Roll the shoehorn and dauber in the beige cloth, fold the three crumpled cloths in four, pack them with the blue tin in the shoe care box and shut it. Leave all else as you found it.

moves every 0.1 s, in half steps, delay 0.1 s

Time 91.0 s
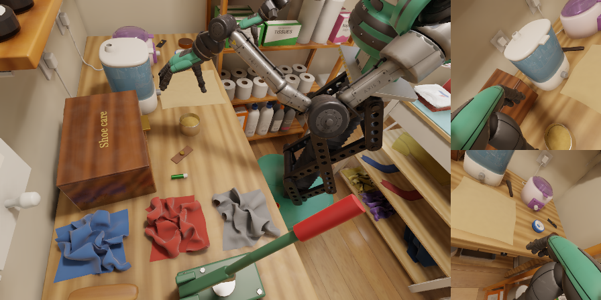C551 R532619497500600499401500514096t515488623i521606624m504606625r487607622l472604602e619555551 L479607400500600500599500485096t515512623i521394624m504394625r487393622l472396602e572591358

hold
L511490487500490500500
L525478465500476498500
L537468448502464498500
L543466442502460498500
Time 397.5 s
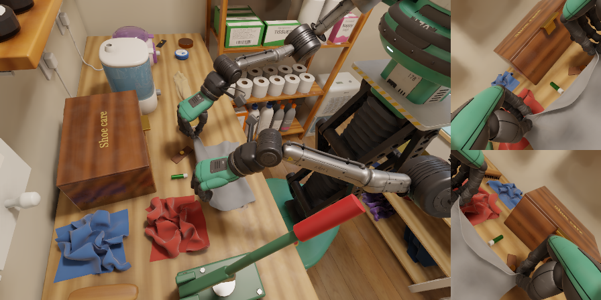C551 R489628372496600498414495449000t516535624i522547625m508547625r488547622l472549609e575586444 L503629328495600500600505501000t514454622i523444626m504447625r487452622l473450609e614587307

R570482519501500494500 L570482519499500492500t502489496i498512496
R566496518505500489500 L568496520501500488500t503487494i498513495m501505497
R556506515509500485500 L556506517500500484500t503484493i498515494m501506497
R535508507 L533508511t503481491i497516494m501507497
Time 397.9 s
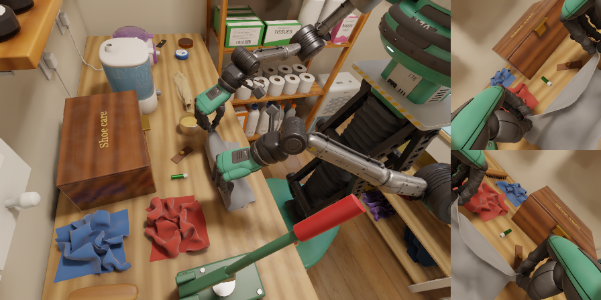C551 R502625376501600500414501449000t516535624i522547625m508547625r488547622l472549609e581589449 L517626332501600500600499501000t515454623i523444626m504447625r487452622l473450609e621590306

L513504505499500494500t503479490i497517493
Lt502486494i498513495m500506498
L500500500500500498500t502492497i499510496m500504498
Lr500501500
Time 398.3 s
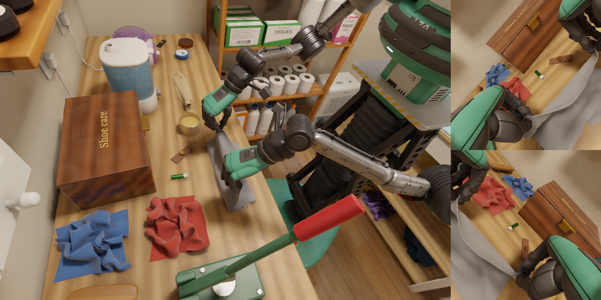C551 R505627377504600502414505449000t516535624i522547625m508547625r488547622l472549609e582589450 L520627333505600500600495501000t514453623i522444626m503447626r487452622l473450609e622590306

hold
hold
hold
R515480505498500498500e499496514 L514480503502500500500
R529460509496500496500 L529460507506500501500
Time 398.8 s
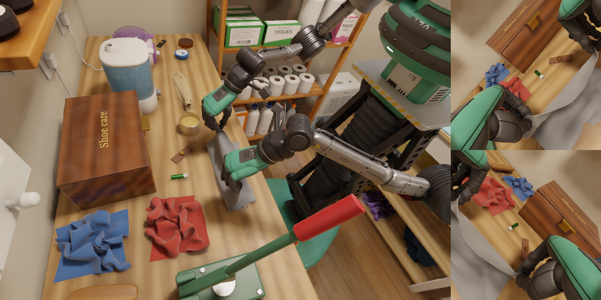C551 R506625377505600502414505449000t516535624i522547625m508547625r488547622l472549609e582589450 L521626333506600500600494501000t514453622i522444626m503447625r487453622l473450609e622590306

R537448512493500495500 L537448509508500501500
R537450512493500495500 L539450508508500499500t503489496i498512496m501505498
R537448512498500496500 L539448510t503486494i498514495m501506497
R537446512502500496500 L539446512502500496500t503484493i498515494
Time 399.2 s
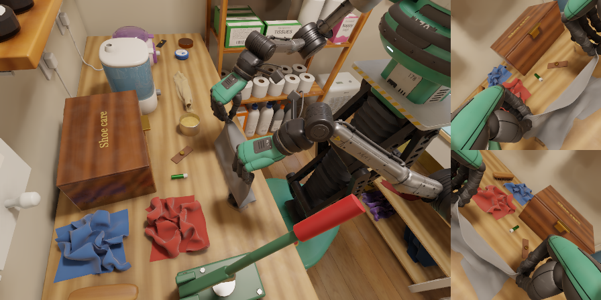C551 R514615379507600498414505449000t516535624i522547625m508547625r488547622l472549609e584588455 L528616335505600505600495501000t514453623i521444627m503447626r487453622l473450609e626590304

R539444510503500494500 L539444512499500494500t504481491i499517493m501507496
R541444512 L539444512499500492500t504479489i499518492m501508496l500501500
R545444512503500494500 L546444514501500492500t504478489i498519492
R549446513503500494500 L550444515501500492500
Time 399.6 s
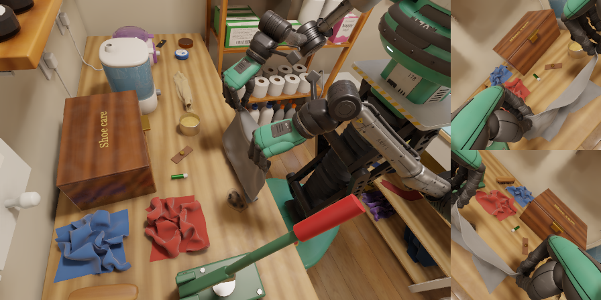C551 R522604382510599500414509449000t516535624i522547625m508547625r488547622l472549609e584588457 L537605338509599505600491501000t514453622i523445626m503447625r487453622l473451610e627590303

R551444513505500491500 L554446515499500492500
R556448515505500491500 L554448515499500492500
R566460518505500491500 L566460520501500490500
R574478521505500491500 L575478523501500490500
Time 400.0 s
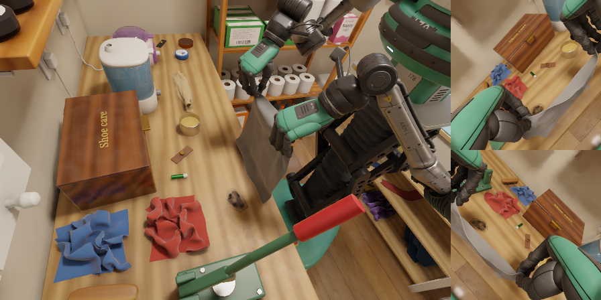C551 R534594385515599503415514449000t516535624i522547625m508547625r488547622l472549609e584588458 L548595341514599505599486502000t513452622i519444626m503446625r488453622l473451609e627590303

R564506518 L564508520499502492500
R541530512 L541530512
R518530504 L518530504t505481491i501517493
Lt504489495i501513495m501506497
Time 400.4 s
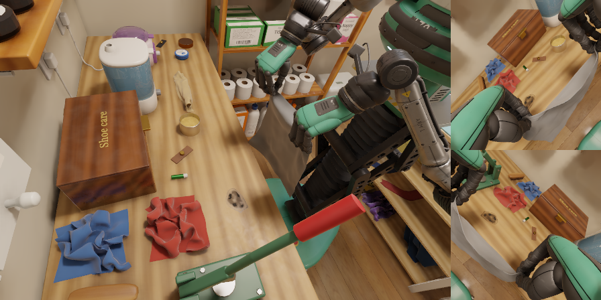C551 R544597388517598504415517450000t516535624i522547625m508547625r488547622l472549609e590588463 L558598343517598505598483501000t513452622i520444627m503446626r488453622l473451609e634591302

Lt503493497i500511496m501505498
hold
Li499511496
hold
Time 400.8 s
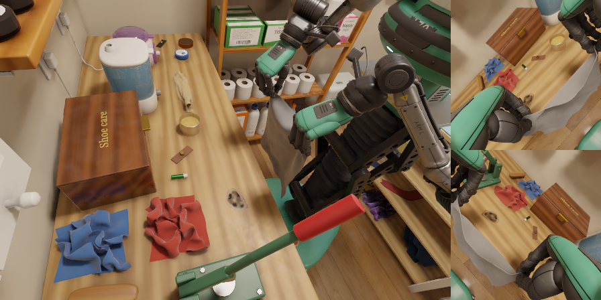C551 R543598387518598504415517450000t516535624i522547625m508547625r488547622l472549609e590588462 L558598343517598505598482501000t514453622i521444627m503446626r488453622l473451609e635591302

hold
hold
R500500500
hold
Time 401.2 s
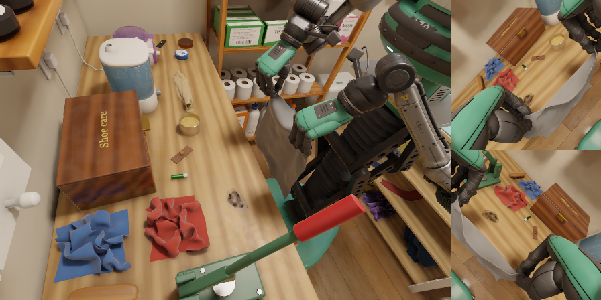C551 R543598387517598504415517450000t516535624i522547625m508547625r488547622l472549609e590588462 L558598343517598505598482501000t514453622i522444627m504446626r488453622l473451609e635591302

hold
R498534500500500504500 L498532500498500504500
R490566499499500508500 L490564497497500508500
R465578491497500510500 L467578489497500512500t502491497
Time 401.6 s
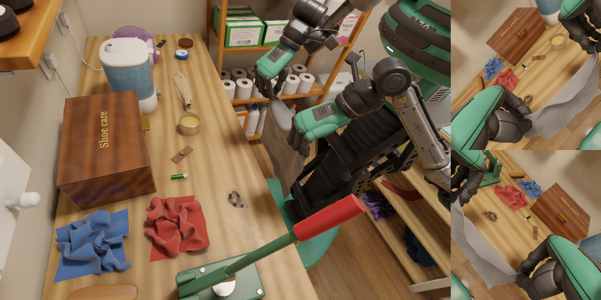C551 R543604387515599504415515450000t516535624i522547625m508547625r488547622l472549609e593588465 L557604343515599504599485501000t514453622i522444627m504446626r488453622l473451609e638591301

R438566484493500513500 L438566482499500514500t503488495i498513495m501506497
R416556478491500515500 L415556474500500516500t503485494i498514495
R407548475491500515500 L405548471500500516500t503483492i498516493m501507496
R403540473491500515500 L405540471500500516500t504480491i498517493m501508496
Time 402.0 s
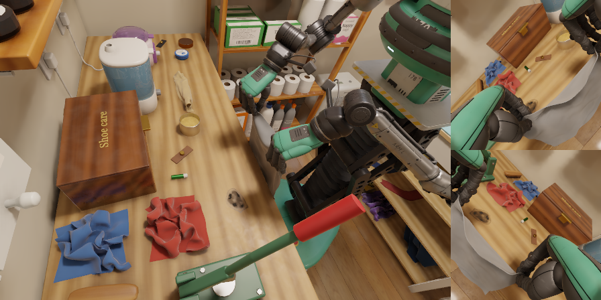C551 R528616383507600500414506449000t516535624i522547625m508547625r488547622l472549609e592589463 L542617339506600503600494501000t514453622i522444627m504446626r488453622l473451609e637591301

R405536473491500515500 L405536473500500516500t504478489i498519492m501509496
R405536475493500513500 L405534473500498516500
R405534475495500511500 L405534471501498514500
R405532473 L407532473
